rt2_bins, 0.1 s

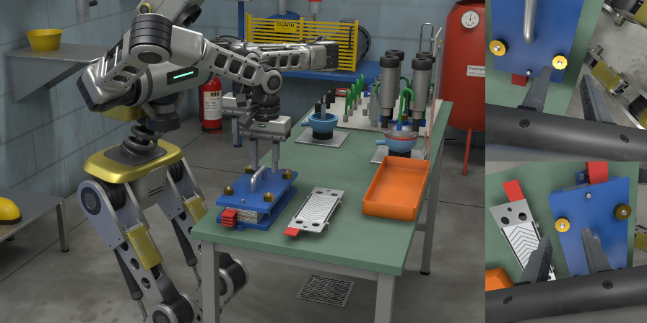R 405 -48 135, 0 0 -100, -96 -29 0, 38. L 263 65 135, 0 0 -100, -96 -30 0, 38. Base. Camera 1244 -1231 708, -57 74 -36, 80 61 0

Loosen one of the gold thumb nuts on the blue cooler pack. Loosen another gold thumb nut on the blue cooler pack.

0 129 130 118 128 128 127 167 129 130 118 128 128 127 167 128 128 128
